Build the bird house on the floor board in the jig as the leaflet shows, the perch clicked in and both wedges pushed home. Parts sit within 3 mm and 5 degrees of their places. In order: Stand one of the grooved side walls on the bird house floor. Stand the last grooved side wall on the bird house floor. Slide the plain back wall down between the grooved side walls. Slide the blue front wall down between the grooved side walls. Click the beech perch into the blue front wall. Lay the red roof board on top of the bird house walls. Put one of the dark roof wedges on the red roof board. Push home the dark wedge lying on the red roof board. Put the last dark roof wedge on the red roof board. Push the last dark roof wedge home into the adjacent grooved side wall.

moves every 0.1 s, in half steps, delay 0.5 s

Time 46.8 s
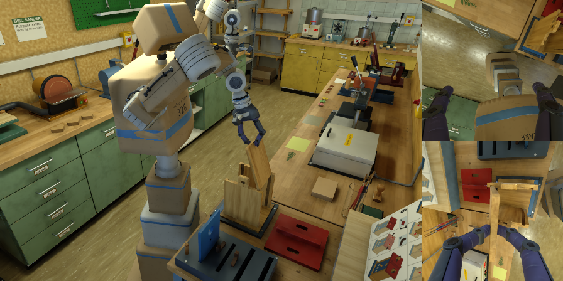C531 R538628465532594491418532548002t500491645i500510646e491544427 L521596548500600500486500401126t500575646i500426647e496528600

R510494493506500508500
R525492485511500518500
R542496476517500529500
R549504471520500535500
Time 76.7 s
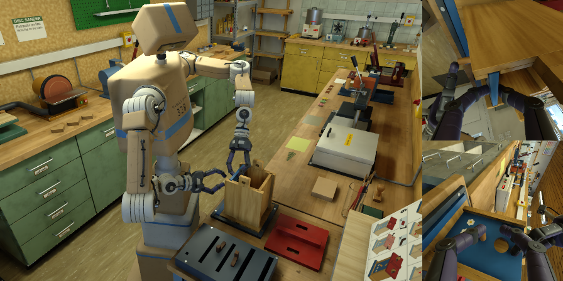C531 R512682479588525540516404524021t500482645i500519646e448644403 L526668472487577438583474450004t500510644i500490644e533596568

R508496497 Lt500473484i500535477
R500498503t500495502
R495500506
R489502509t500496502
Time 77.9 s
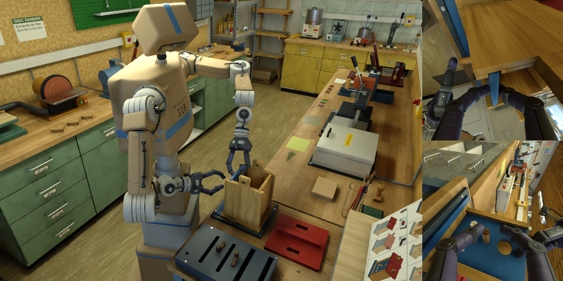C531 R511685480588524540515404525024t500478647i500519646e449645404 L525668472486577438583475450004t500511644i500490644e533597569

R508496494
R519496488
R525498485
R521498487
R512496492
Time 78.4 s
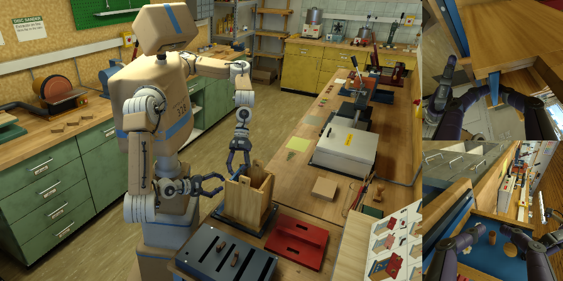C531 R511687480588524540515404525022t500481646i500519646e448646405 L525668472486577438583475450004t500511644i500490644e533597569

Lt500475485i500533479
hold
R497498503
Rt500504500i500495500
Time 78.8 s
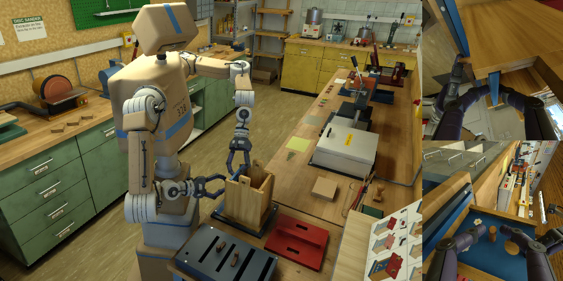C531 R515687477588524540515404525022t500481646i500519646e450645404 L526668472486577438583475450004t500511644i500490644e533597569

hold
Rt500504500
Rt500504500i500495500
Rt500504500i500495500
Rt500504500i500499500
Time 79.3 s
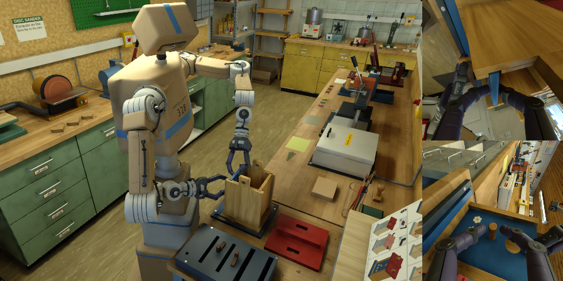C531 R516687476588525540515404525022t500481646i500519646e451644403 L525668472486577438583474450004t500511644i500490644e533597569

Rt500503499i500495498
Rt500506497i500488495
Rt500509495i500483492
R497496503
R496498504t500510496i500484493
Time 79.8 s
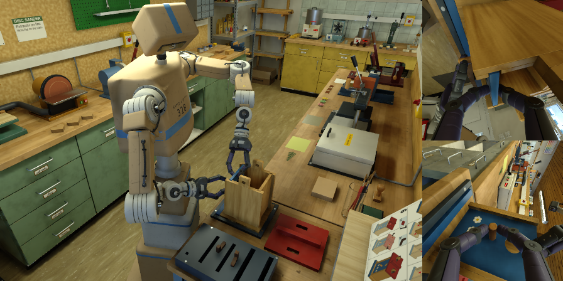C531 R516687476588524540515404525011t500486646i500514647e451644403 L525668472486577438583474450004t500511644i500490644e533597569

R493498504
hold
hold
hold
Rt500505498i500492497 Lt500486493i500519491
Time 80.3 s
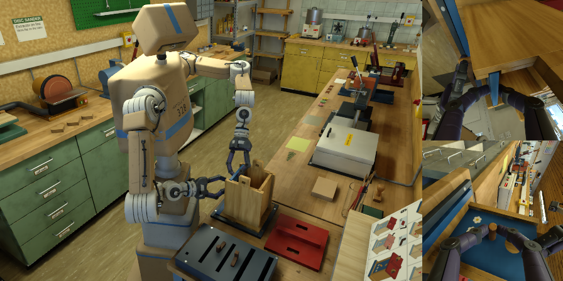C531 R516687476588524540515404525009t500487645i500512646e451644403 L525668472486577438583475450004t500511644i500490644e533597569

Rt500499500i500499500 Lt500501500i500501500
R496496504t500498500i500502500 Lt500502500i500498500
Rt500496500i500504500 Lt500504500i500497500
Rt500490500i500511500 Lt500509500i500491500
Rt500484500i500516500 Lt500511501i500489501
Rt500488500 Lt500508501i500491501
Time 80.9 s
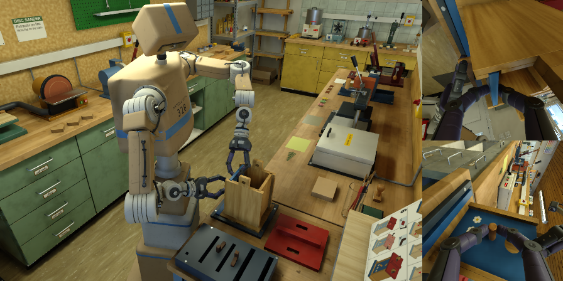C531 R516687477588524540515404525009t500487646i500513646e450644403 L525668472486577438583475450005t500511645i500490645e533597569

Ri500508500 Lt500503501
hold
hold
R499498501
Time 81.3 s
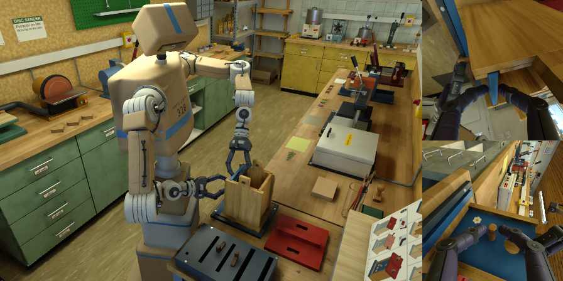C531 R516687477588525540515404525023t500479646i500519647e450644403 L526668472487577438583474450017t500518645i500484645e533597569

hold
R489496500 L499494504
R472492498 L500484508
R454490487503500508500e484480482 L500472511
R444486469512500522500 L503462514
R447486454521498536500 L504454520500502500500
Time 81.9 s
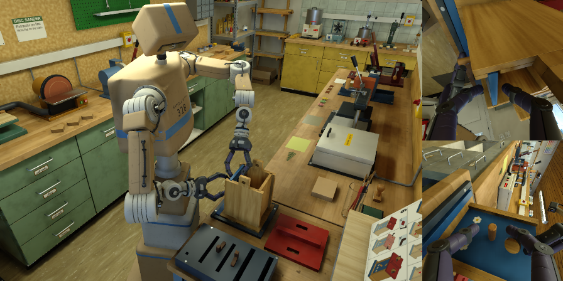C531 R516687477588525540515404525043t500470646i500530647e450644403 L526668472487577438583474450029t500523646i500477646e533597569

R460492446527498547500 L504450525501504499500
R472494442530496553500 L501444537504508496500
R475494441532496554500 L500440547507514493500
R480494440529496554500 L498438555511520491500
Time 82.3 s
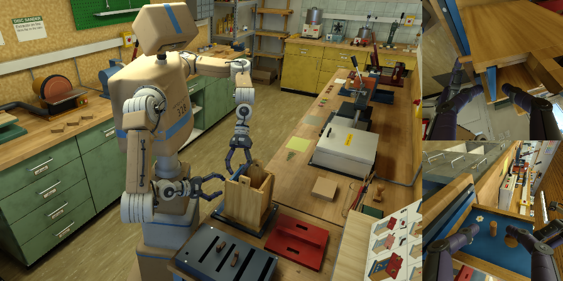C531 R509686475587528541520405523043t500470646i500530647e448643402 L526664473487577438583474450029t500523646i500477646e533595570

R485494431528496558500 L494438562512524490500
R503496418520494557500 L492440567514526488500
R529494407509490549500 L494444565514528488500
R560492400494488538500 L494444565515528487500
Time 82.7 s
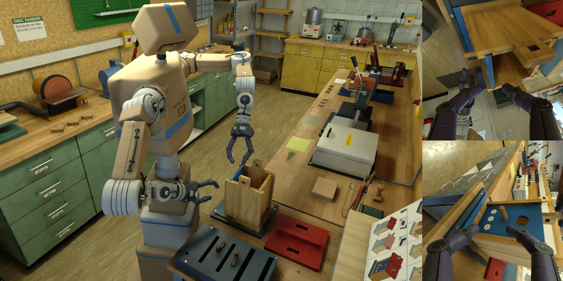C531 R501685463574546549550414506043t500470646i500530647e444622389 L527654479486579440580473447029t500523646i500477646e535588575

R585488409479488519500 L492444564515528487500
R600488419470486505500 L492442567515528487500
R606488424467486500500 L491444568514528488500
R605488426465486500500 L491444568515528490500e468438520
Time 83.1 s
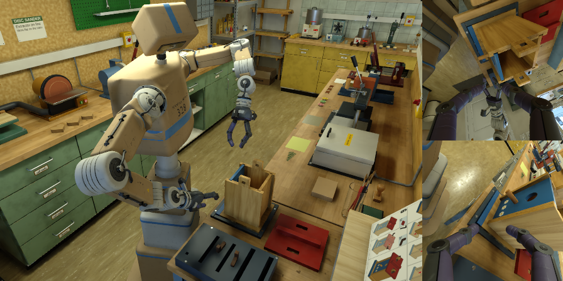C531 R500685449552561560579439495043t500470646i500530647e437599383 L526642491484584449568472432029t500523646i500477646e534575581

R604486427466486498500 L491446565517528488500
R605486426466484498500e604510518 L490444567515528487500
R605488426466484498500 L490444567515528487500
R608488431463484498500 L491444568515528487500
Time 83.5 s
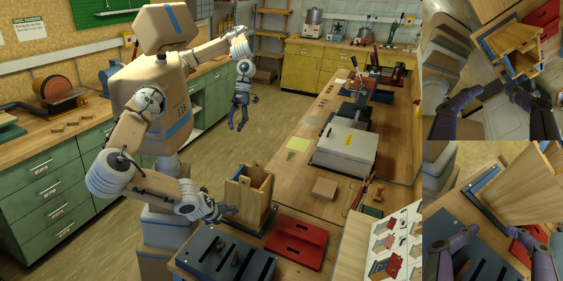C531 R516684430538575554586449509043t500470646i500530647e442598383 L525631505483591461550474418029t500523646i500477646e530562587

R610492441460482499500 L491444565517528488500
R609500471453478497500 L490444567515528490500
R600510514447472495500 L491446565514528488500
R590520556443468493500 L490448567514528488500
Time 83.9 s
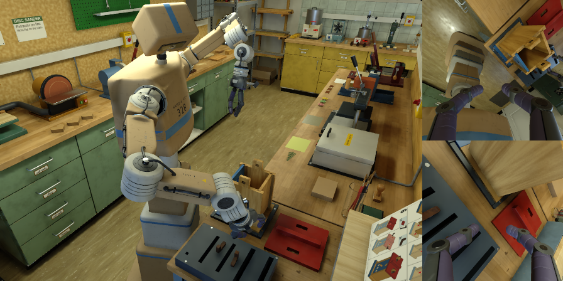C531 R537682413534585540584453529043t500470646i500530647e459602385 L524620518486595473531479407029t500523646i500477646e523550592

R575526587443468493500 L488450563514526488500
R564530604446468493500e584510592 L489454553512522490500
R556530604452468493500e580512602 L493466540511516491500
R548524586459474494500 L495474531508512494500
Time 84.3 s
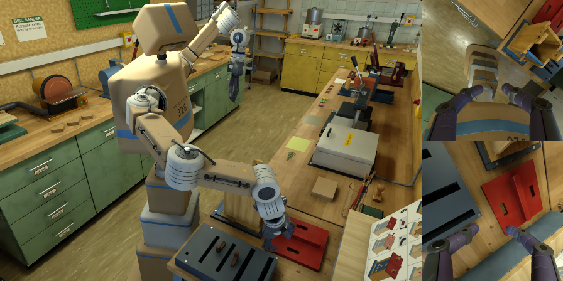C531 R559683403530593520578464552043t500470646i500530647e483601394 L523609532491599486511487401029t500523646i500477646e514540597

R532518563470482494500 L497478527507512496500
R518510539481488496500 L495482520506508497500
L493490510503504497500
R500498506
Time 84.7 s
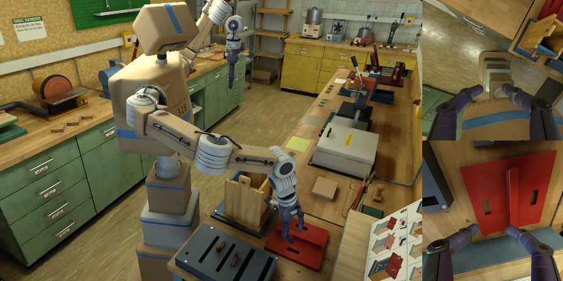C531 R574689419532594491562486578043t500470646i500530647e501603409 L521600544497600495493495400029t500523646i500477646e503532601

hold
R497496503
hold
hold
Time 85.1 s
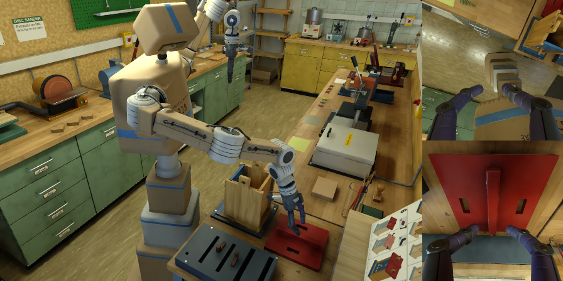C531 R580693430536591478552500586043t500470646i500530647e510605424 L521596549500600499486500401029t500523646i500477646e497528601

hold
hold
R497496500 L496500502
R496496499
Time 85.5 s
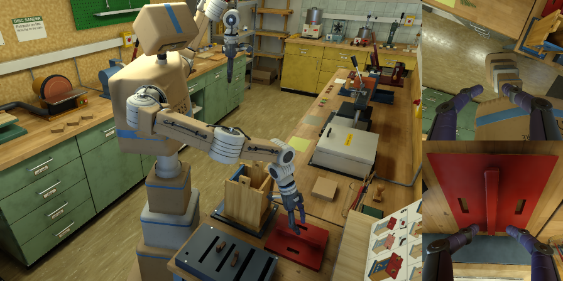C531 R580693430536591478551500586043t500470646i500530647e510605425 L521596548501600500486500401029t500523646i500477646e497528602

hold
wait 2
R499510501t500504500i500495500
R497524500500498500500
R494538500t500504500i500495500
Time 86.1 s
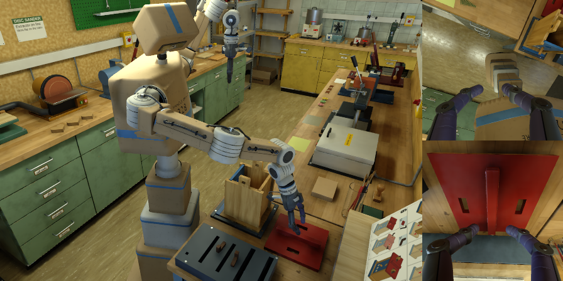C531 R580693429536591478552500586043t500470646i500530647e510605425 L521596548501600500486500401029t500523646i500477646e497528602

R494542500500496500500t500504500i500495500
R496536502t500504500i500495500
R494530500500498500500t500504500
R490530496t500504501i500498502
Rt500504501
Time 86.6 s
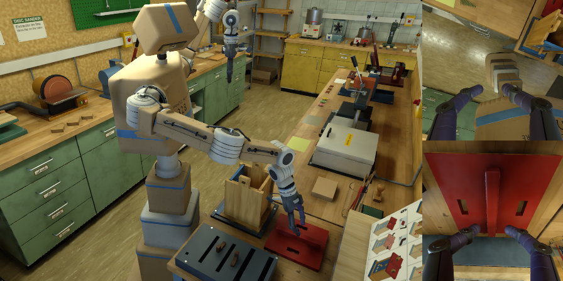C531 R580695429536591478551500586037t500473646i500527647e510607426 L521596549501600500486500401029t500523646i500477646e497528602

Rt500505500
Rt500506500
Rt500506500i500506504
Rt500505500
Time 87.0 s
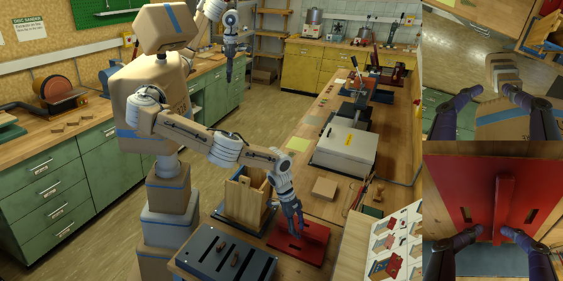C531 R581700430539590480550498587026t500477646i500520644e510610427 L520596549501600499486499401029t500523646i500477646e497528602

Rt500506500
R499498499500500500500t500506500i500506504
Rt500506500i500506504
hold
